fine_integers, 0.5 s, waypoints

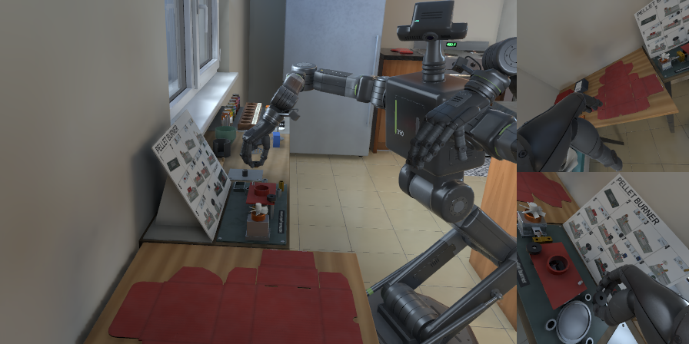R 520 -194 119, 0 0 -100, 99 16 0, 19, tips 16 30 124, 24 65 125, 6 63 125, -10 42 56, -22 42 51. L 328 428 333, 0 0 -100, -100 0 0, 96, tips 15 12 123, 21 -106 124, 4 -106 125, -13 -107 122, -28 -104 102. Base. Camera 922 1155 630, -27 -89 -36, -96 28 2
51976,-19418,11902,-20296,-23965,-10,1914,1584,2951,12407,2437,6462,12544,562,6267,12476,-966,4202,5592,-2176,4189,5061,32785,42838,33350,22201,-22203,3,9600,1503,1197,12309,2111,-10565,12424,400,-10618,12530,-1256,-10691,12154,-2816,-10436,10223,0,0,0

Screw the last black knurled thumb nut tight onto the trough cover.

54407,-14291,9776,-20299,-23983,-65,398,1669,4449,11957,2213,5507,12234,611,5699,12194,-1021,4261,5588,-2125,4169,5136,32826,42860,33325,22197,-22203,3,9600,1503,1197,12309,2111,-10564,12424,401,-10618,12530,-1256,-10691,12154,-2816,-10436,10223,12,24,5
